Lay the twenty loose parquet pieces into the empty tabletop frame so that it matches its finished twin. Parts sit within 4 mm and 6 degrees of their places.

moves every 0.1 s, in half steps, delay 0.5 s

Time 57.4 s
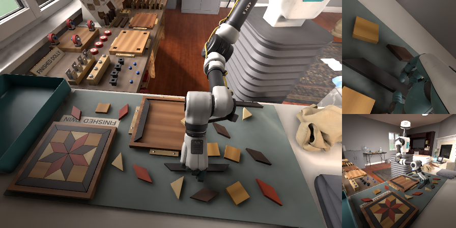C550 R522631301500600500496500400009t518530606i519564608m506544566r491540559l479540554e548583401

R443478537500474500500r500501499
R444492535500474500500
R461496527500480500500
R480494516
R492494508500496500500
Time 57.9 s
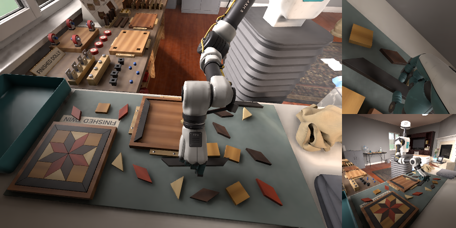C550 R519620304500600500502500400009t518530606i519564608m506545562r490541557l478542551e541579404

hold
hold
hold
B497503496
B489510484
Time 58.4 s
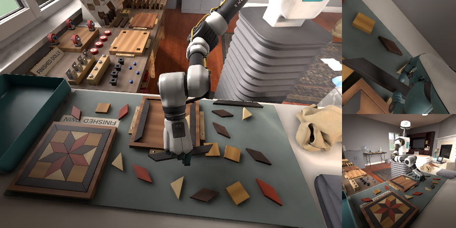C550 R510620309500600500516500401009t518530606i519564608m506545562r490542556l478542551e534573407

B477521466
B467531451
B461537442
B459539440
B462536444
B469529454
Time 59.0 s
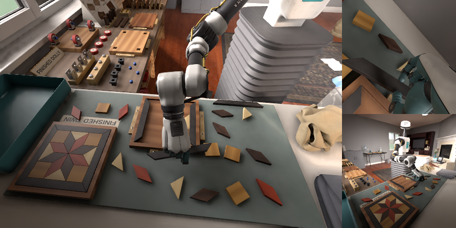C550 R508621312500600500514500401009t518530606i519564608m506545562r490542556l478542551e534573411

B481518470
B492508486
hold
hold
hold
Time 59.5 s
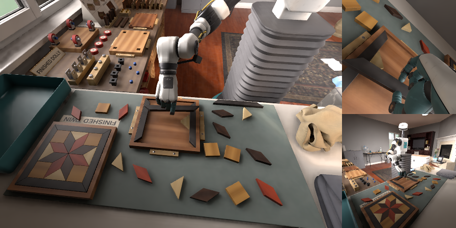C550 R502619361500600500495500400009t518530606i519564608m506545562r490542556l478542551e546573451

hold
hold
hold
hold
hold
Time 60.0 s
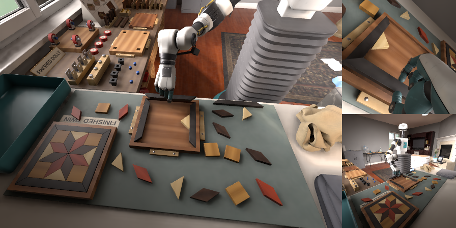C550 R501621372500600500489500401009t518530606i519564608m506545562r490542556l478542551e550573460

hold
hold
R504498502
R503512503500502500500
R504526502
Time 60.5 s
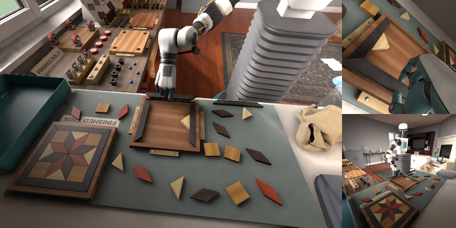C550 R501620372500600500489500401009t518530606i519564608m506545562r490542556l478542551e550573461

R504526502500502500500
R502516501499502502500
R501502498
R502500496
R502500496
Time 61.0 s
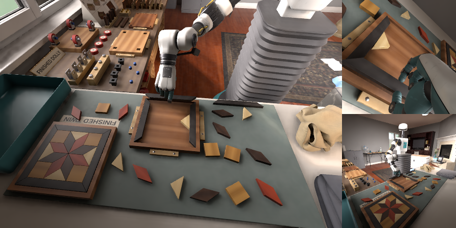C550 R501623372500600500489500401009t518530606i519564608m506545562r490542556l478542551e551574460

R503504499
R503504503
hold
R502498505
hold
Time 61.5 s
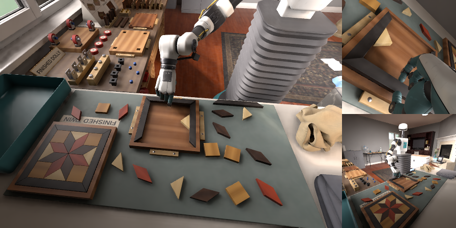C550 R501625372499600500488500401009t518530606i519564608m506545562r490542556l478542551e552575459

hold
hold
hold
R503494503
hold
hold
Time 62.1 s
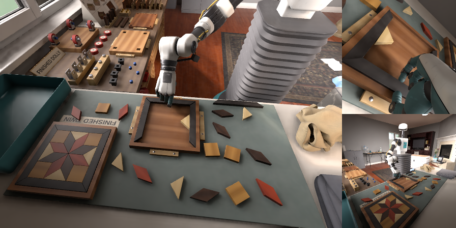C550 R501627372499600500488500401009t518530606i519564608m506545562r490542556l478542551e553575459

R503496503
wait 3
Rt501506498i500493497r500501500
Rt500502499i500498499
Rt500499500i500501500r500499500
Rt500496500i500504500r500499500
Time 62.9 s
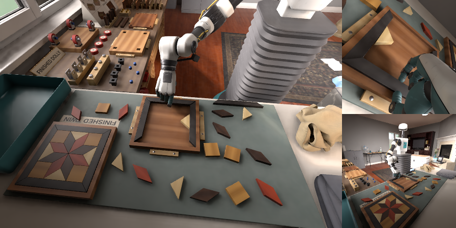C550 R501627372499600500488500401009t518530606i519564608m506545562r490542556l478542551e553576459

Ri500503500
Rm500499504r500499502l500499501
R502492501m500498507r500499506l500498505
R502486501i499500500m500498508l500499504
R506476502m500500506l501498504
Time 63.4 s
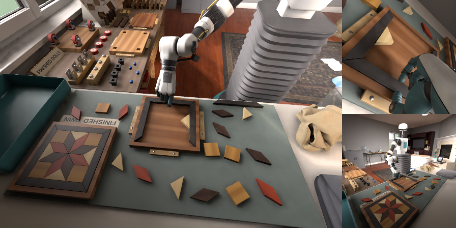C550 R501627372499600500488500401011t518529606i518565608m506545562r490542556l478542551e553576459

R524470504m500501505r500500502l501499504
R550470504r500500502l501499504
R585478503r500500502
R615490505500498500500m500500501r500500502
R635496505r500500502
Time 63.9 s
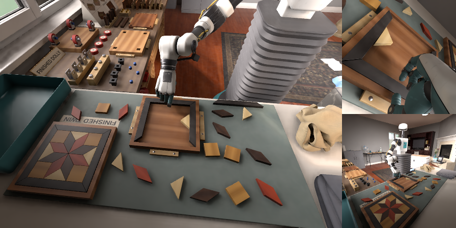C550 R501625372499600500488500401014t518526607i518567608m506543570r490540562l478540555e552575459

R637498505
R636496503
R636498503501498498500
R636496503
R637498505
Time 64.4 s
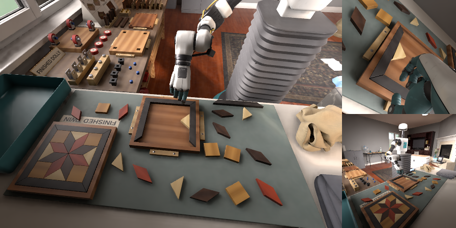C550 R518621373499600500488500401014t518526607i517567608m506543574r490540565l479539559e554579468

R635496505
R628500504
R610514503
R581526504501498498500
R544522503
